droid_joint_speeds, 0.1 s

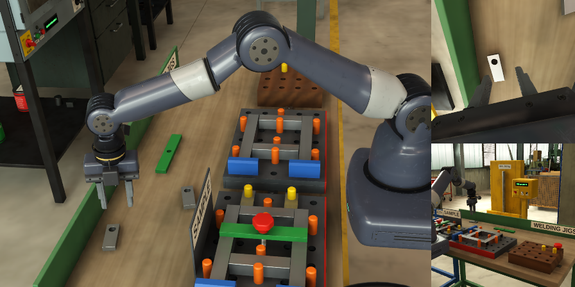R joints -16 65 41 -1 71 90, 682 172 97, 5 0 -100, -96 -27 -5, 46. Torso joints 526. Base. Camera 262 1059 842, 17 -82 -54, -98 -17 -6

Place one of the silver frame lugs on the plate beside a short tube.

[-0.04, 0.45, -0.56, -0.02, 0.16, 0.20, 0.58, 0.001, 0.000, 0.000, 0.00]
